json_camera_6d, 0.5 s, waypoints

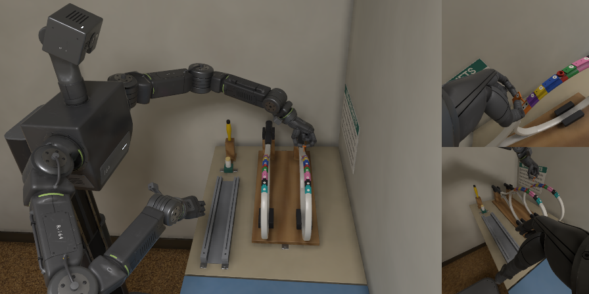R -113 190 1185, -27 40 87, 87 -29 40, 81, tips 13 -10 103, 18 89 104, 3 90 105, -11 90 102, -24 88 86. L 299 3 1401, 10 91 39, -98 3 19, 3, tips 15 -28 90, 16 -48 92, 6 -38 53, -9 -35 47, -18 -35 43. Base. Camera 1097, -8 -83 -56
{"right": {"position": [-0.113, 0.190, 1.185], "rotation": [-0.412, -0.869, 0.274, 0.869, -0.285, 0.403], "gripper": 0.081, "thumb": [0.013, -0.010, 0.103], "index": [0.018, 0.089, 0.104], "middle": [0.003, 0.090, 0.105], "ring": [-0.011, 0.090, 0.102], "little": [-0.024, 0.088, 0.086]}, "left": {"position": [0.299, 0.003, 1.401], "rotation": [-0.157, 0.403, -0.902, -0.982, 0.032, 0.185], "gripper": 0.003, "thumb": [0.015, -0.028, 0.090], "index": [0.016, -0.048, 0.092], "middle": [0.006, -0.038, 0.053], "ring": [-0.009, -0.035, 0.047], "little": [-0.018, -0.035, 0.043]}, "base": [0.000, 0.000, 0.000]}

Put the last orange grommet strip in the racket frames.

{"right": {"position": [-0.114, 0.189, 1.185], "rotation": [-0.412, -0.869, 0.274, 0.869, -0.285, 0.404], "gripper": 0.081, "thumb": [0.013, -0.010, 0.103], "index": [0.018, 0.089, 0.104], "middle": [0.003, 0.090, 0.105], "ring": [-0.011, 0.090, 0.102], "little": [-0.024, 0.088, 0.086]}, "left": {"position": [0.305, 0.012, 1.408], "rotation": [-0.152, 0.410, -0.899, -0.982, 0.042, 0.185], "gripper": 0.000, "thumb": [0.015, -0.033, 0.088], "index": [0.017, -0.043, 0.089], "middle": [0.006, -0.038, 0.053], "ring": [-0.009, -0.035, 0.047], "little": [-0.018, -0.035, 0.043]}, "base": [0.000, 0.000, 0.000]}
